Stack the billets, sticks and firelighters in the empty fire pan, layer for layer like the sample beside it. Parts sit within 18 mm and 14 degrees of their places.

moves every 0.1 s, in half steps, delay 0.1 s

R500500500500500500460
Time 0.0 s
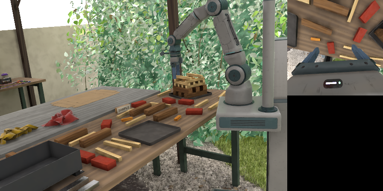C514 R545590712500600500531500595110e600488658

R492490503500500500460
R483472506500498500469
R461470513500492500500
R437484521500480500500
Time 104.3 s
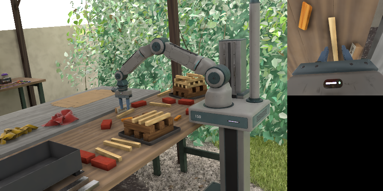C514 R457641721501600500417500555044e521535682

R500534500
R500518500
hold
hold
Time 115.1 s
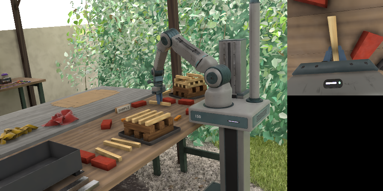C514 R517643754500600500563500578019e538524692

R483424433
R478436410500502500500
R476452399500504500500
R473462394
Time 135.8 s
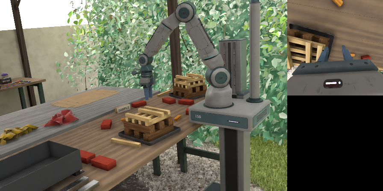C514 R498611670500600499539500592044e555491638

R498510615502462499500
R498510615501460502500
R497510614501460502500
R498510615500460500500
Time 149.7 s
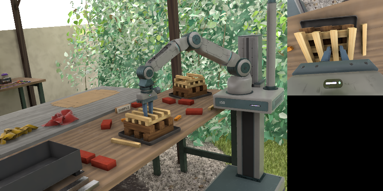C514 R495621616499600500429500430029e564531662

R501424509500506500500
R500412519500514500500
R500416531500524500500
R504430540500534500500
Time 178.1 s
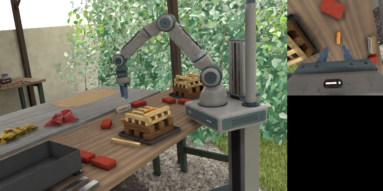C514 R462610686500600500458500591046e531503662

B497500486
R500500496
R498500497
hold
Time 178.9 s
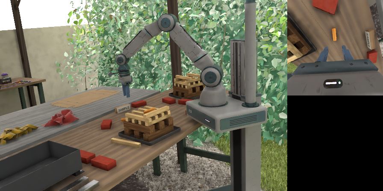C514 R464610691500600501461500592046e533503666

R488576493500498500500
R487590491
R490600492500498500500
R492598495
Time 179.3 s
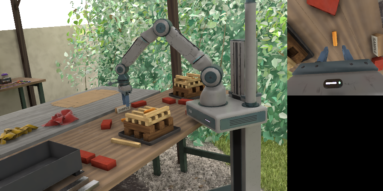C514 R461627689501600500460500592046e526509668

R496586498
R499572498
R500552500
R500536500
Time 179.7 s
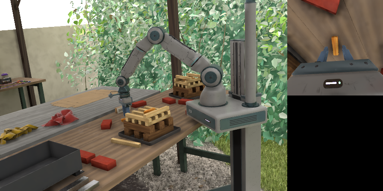C514 R461644688501600500460500592046e517519670

R500518500
hold
hold
R500498500500500500471
hold
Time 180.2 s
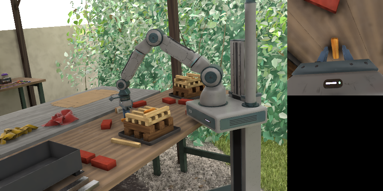C514 R461648688500600500460500592046e515522671

R500500500
hold
hold
R500500500500500500495
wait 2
R500478500
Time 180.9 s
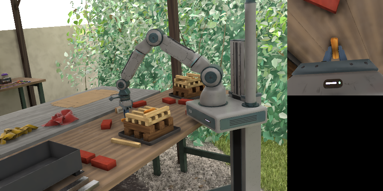C514 R461648688501600500460500592021e515522671

R502452496
R509426485500496500500
R517414470500494500500
R525414451500490500500
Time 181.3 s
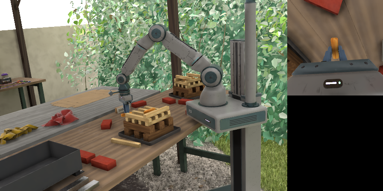C514 R462637686500600500459500591021e519516669

R532420432500486500500
R539428420500482500500
R542436417499482498500
R544444413499482498500
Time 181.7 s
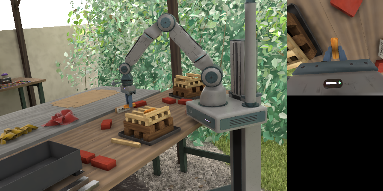C514 R469620672500600501449499586021e531503661

R545448407499482498500
R547454406500482500500
R547460406500482500500
R549468405499482498500
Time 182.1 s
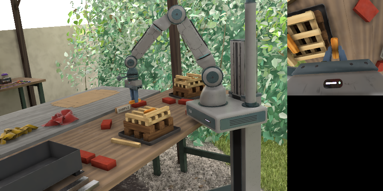C514 R479610653500600501438499579021e544494652

R547476406499484498500
R542490414500488500500
R535502428500492500500
R524516452
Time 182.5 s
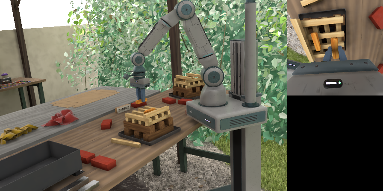C514 R488606634500600501430499572021e554489645

R512524474
R505518490
hold
hold
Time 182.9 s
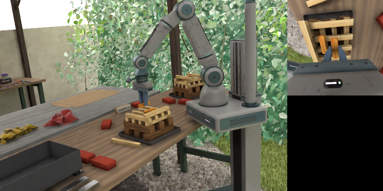C514 R491609629500600501430499571021e553490643

hold
R500518500
R500536500
R500538500
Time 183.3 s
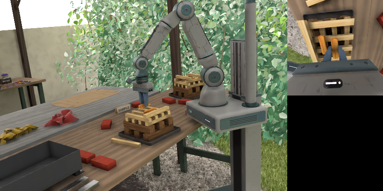C514 R491612629500600501430500571021e552490643

R500528500500500500510
R501514502
hold
hold
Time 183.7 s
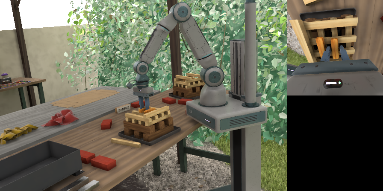C514 R491617629500600501430500571031e548492643

hold
hold
R500478500
R499452503500502500513
R501428516500504500500
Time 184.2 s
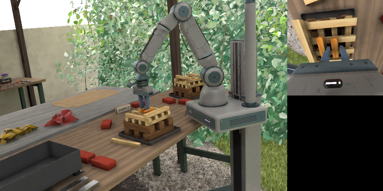C514 R491614629500600501430500571031e549491643

R502420532500510500500
R507426555500522500500
R511440573500532500500
R519456585500536500500
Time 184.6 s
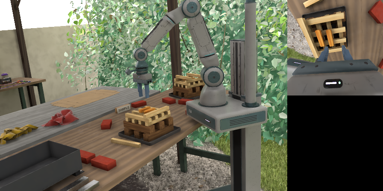C514 R492598638500600501439499579044e561487645

R525470588500538500500
R531482589500540500500
R535490589499538498500
R540496588499538498500
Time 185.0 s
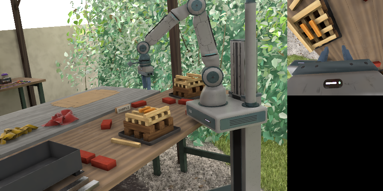C514 R497592656500600500463500593044e570485647

R541500587502538499500
R544502584503538501500
R547506581500538500500
R550508582500538500500
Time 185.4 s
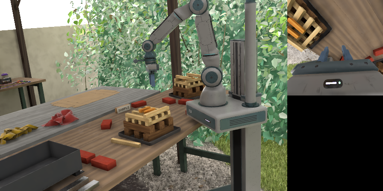C514 R506592674500600500490500599044e574484649

R553510583500540500500
R555510579502540499500
R556510576502538499500
R559512574500538500500
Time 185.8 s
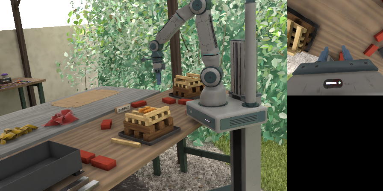C514 R517594691500600500519500598044e576484651

R562516575500538500500
R563516573502538499500
R562516572502538499500
R565516568500538500500
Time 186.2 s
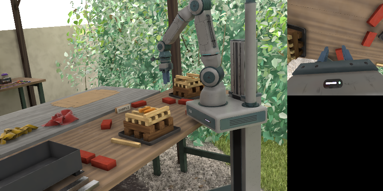C514 R530598707500600500545500589044e576484654

R566516567500538500500
R568518566502538499500
R568518566502538499500
R570518562500538500500
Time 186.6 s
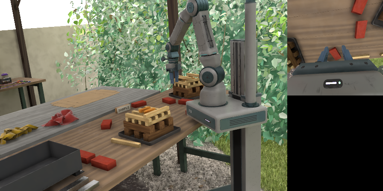C514 R544601721500600500568500573044e574485659

R572518561500538500500
R572518561500538500500
R574520560500538500500
R576520556502538499500
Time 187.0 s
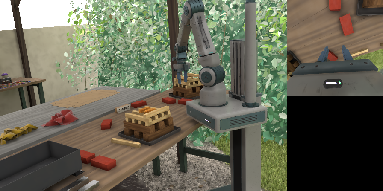C514 R559605734500600499586500551044e571488668

R577518553502540499500e499516550
R578518552500540500500
R580520551500538500500
R579520549500538500500
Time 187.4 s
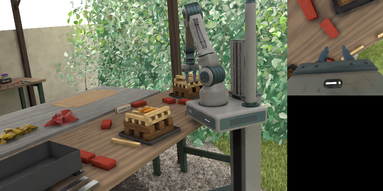C514 R576609745500600499597500525044e570491679

R579518547502538499500
R584518546502538499500
R585518543500538500500
R585516541500538500500
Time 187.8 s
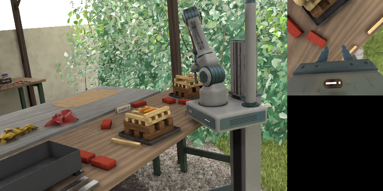C514 R593613755500600499600500497044e570497691

R586516538500538500500
R586516535502538499500
R590518533502538499500
R590516530500538500500
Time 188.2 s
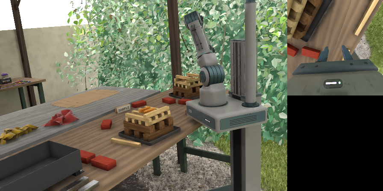C514 R611617763500600499595500469044e575503702

R592514525500538500500
R594514521502538499500
R592512515502536499500
R585510510500528500500
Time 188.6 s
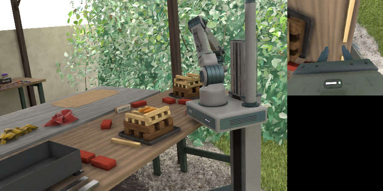C514 R631620768500600500583500444044e582511712

R574508505500520500500
R561506499500512500500
R546502497
R522500498
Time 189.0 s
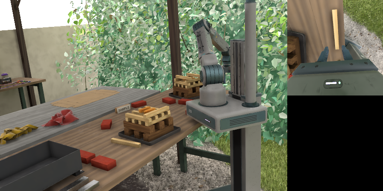C514 R646622769499600499575500434044e591517717

R506500498
hold
hold
R506522510
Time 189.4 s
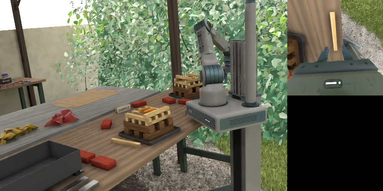C514 R647622769499600499575500434044e593517718

R514546517
R518570521
R517582520
R510580512
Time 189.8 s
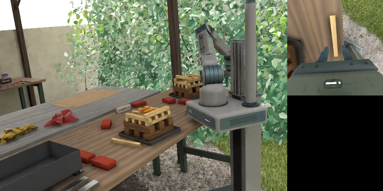C514 R650633772499600499575500434044e595524722

R504570507
R501552502
R500536500
R500518500
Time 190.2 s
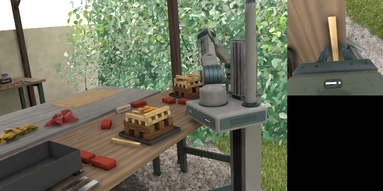C514 R651646773499600499575500434044e599533728

hold
hold
R500498500502500499469
hold
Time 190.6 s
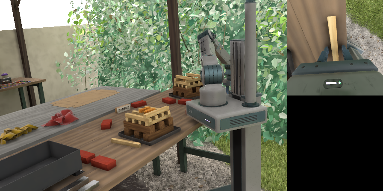C514 R651648773499600499575500434044e599534728

hold
hold
hold
R500500500498500501493
hold
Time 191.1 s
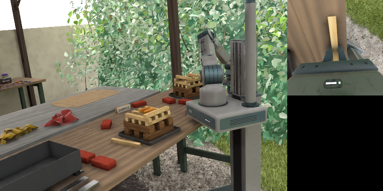C514 R651648773500600500575500434019e599534728

hold
R498478501500500500500
R496454500
R483428499500494500500
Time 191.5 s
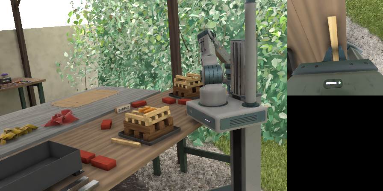C514 R651645774500600500575500434019e599533728

R467418497500488500500
R445422495500476500500
R428434491499466498500
R419448485499462498500
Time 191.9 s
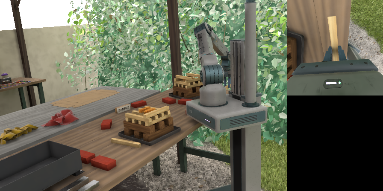C514 R643629773500600500583500444019e593522722

R415458478498462501500
R413466475498462501500
R411470472500462500500
R410476467500462500500
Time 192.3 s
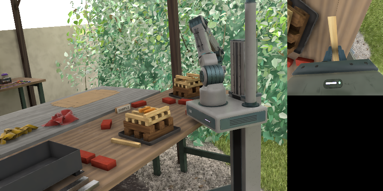C514 R625620769500600500595500469019e584511712

R413478463498462501500
R414480462498462501500
R413482460500462500500
R414484458500462500500
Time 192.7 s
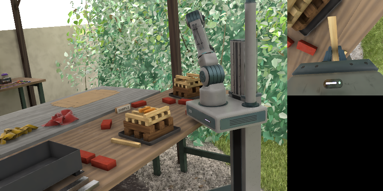C514 R606616761500600500600500497019e577502701

R415486457500462500500
R416486454498462501500
R415488452498462501500
R417488451500462500500
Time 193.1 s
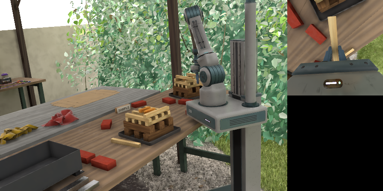C514 R588613751500600500597500525019e573495689

R418490450500462500500
R419490447500462500500
R420490445498462501500
R420490445498462501500
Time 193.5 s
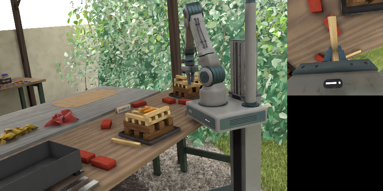C514 R571611740501600500586499551019e571491678

R421490443500462500500
R423492442500460500500
R424492440500460500500
R425492439500462500500
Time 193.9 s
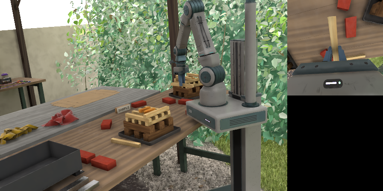C514 R554609728501600500568499573019e571488669

R425494439498462501500
R427494437498462501500
R428494435500462500500
R428492435500462500500
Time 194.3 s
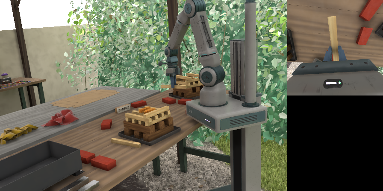C514 R539607715501600500545499589019e571486662

R429492434498462501500
R431494433498462501500
R432496430500462500500
R433496429500462500500
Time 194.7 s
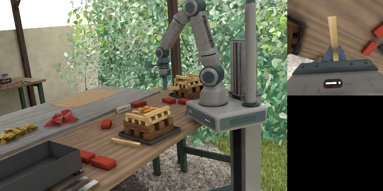C514 R524606701501600500518500598019e570486658

R433494429500462500500
R435494428498460501500
R438496425498460501500
R440498424498462501500
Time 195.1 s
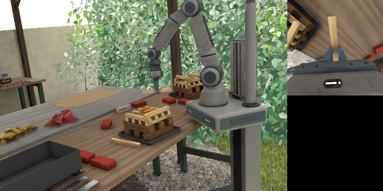C514 R510605685501600500490500599019e567486655

R440498424500462500500
R443498422500462500500
R444498420500462500500
R447498417500462500500
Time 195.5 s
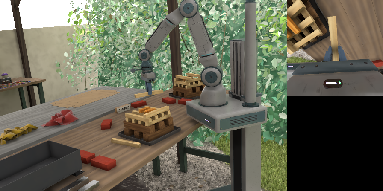C514 R498605669501600501462500593019e562487653

R451498415498462501500
R455500415498462501500
R460502414500464500500
R467508419500474500500
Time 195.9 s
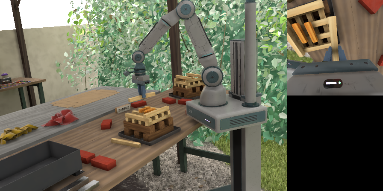C514 R488604651501600501438500579019e556489650

R475510428498484501500
R485516450498492501500
R493520471
R497516488
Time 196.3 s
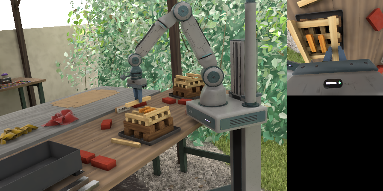C514 R483607638501600500430500571019e550491647

hold
hold
hold
hold
R501520502500498500500
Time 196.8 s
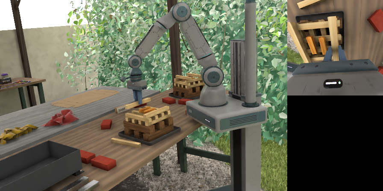C514 R483609637500600500430500572019e548492646

R499538503
R499540503
R498528501501500502510
R502514499
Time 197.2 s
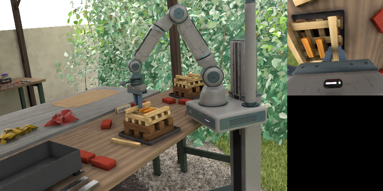C514 R483615637500600500430500571019e545493647

R500506500500500500500
hold
hold
hold
